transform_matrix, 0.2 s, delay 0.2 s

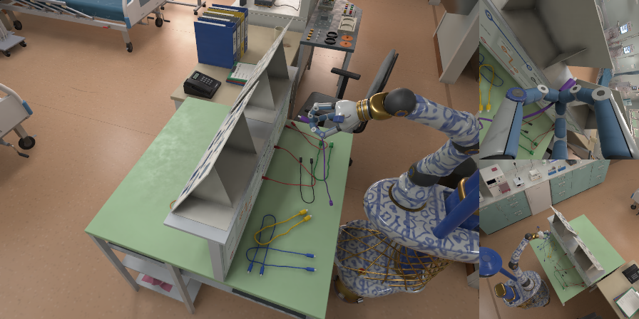R 548 233 564, 84 -2 -53, 25 -87 43, 0, tips 0 -8 133, 6 4 130, -6 7 134. Base. Camera 532 962 1185, 21 -62 -75, -95 -32 0
matrix: 0.473 0.250 0.845 0.548 0.495 -0.869 -0.020 0.233 0.729 0.428 -0.534 0.564; gripper: 0.000; thumb: 0.000 -0.008 0.133; index: 0.006 0.004 0.130; middle: -0.006 0.007 0.134
base: 0.000 0.000 0.000

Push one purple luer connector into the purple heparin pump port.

matrix: 0.473 0.249 0.845 0.548 0.494 -0.869 -0.021 0.233 0.729 0.427 -0.534 0.563; gripper: 0.002; thumb: 0.000 0.006 0.122; index: -0.007 -0.003 0.119; middle: 0.012 -0.007 0.116
